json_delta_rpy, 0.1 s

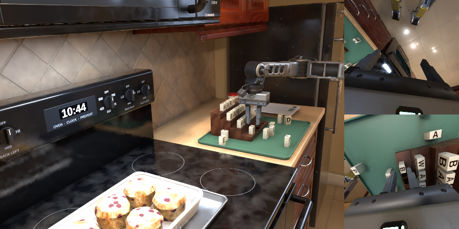R 427 -407 77, 1 0 -100, 67 -74 0, 29. L 280 -11 276, 0 0 -100, 0 100 0, 110. Camera 1006 612 470, -22 -93 -29, -97 25 -6

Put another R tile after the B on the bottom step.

{"right": {"position": {"x": -21.6, "y": 0.7, "z": 1.2}, "rotation": {"roll": -0.2, "pitch": 0.1, "yaw": 0.7}}}
